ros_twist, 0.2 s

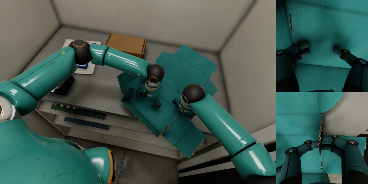R 564 -104 51, 30 0 -95, -2 -100 0, 0, tips 0 -10 128, 12 7 129, -12 5 131. L 499 62 11, 0 2 -100, 0 -100 -2, 60, tips 0 38 136, 12 -39 139, -12 -40 139. Base. Camera 156 -113 667, 45 32 -83, 66 -75 7

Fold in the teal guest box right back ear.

right_twist: {linear: {x: -0.051, y: 0.002, z: -0.053}, angular: {x: -0.02, y: -0.28, z: 0.02}}
right_gripper: {position: 0.000}
right_thumb: {thumb_x: 0.000, thumb_y: 0.000, thumb_z: 0.000}
right_index: {index_x: 0.000, index_y: 0.000, index_z: 0.000}
right_middle: {middle_x: 0.000, middle_y: 0.000, middle_z: 0.000}
left_twist: {linear: {x: 0.000, y: 0.000, z: 0.000}, angular: {x: 0.00, y: 0.00, z: 0.00}}
left_gripper: {position: 0.065}
left_thumb: {thumb_x: 0.000, thumb_y: 0.000, thumb_z: 0.000}
left_index: {index_x: 0.000, index_y: 0.000, index_z: 0.000}
left_middle: {middle_x: 0.000, middle_y: 0.000, middle_z: 0.000}
cmd_vel: {linear: {x: 0.000, y: 0.000}, angular: {z: 0.00}}
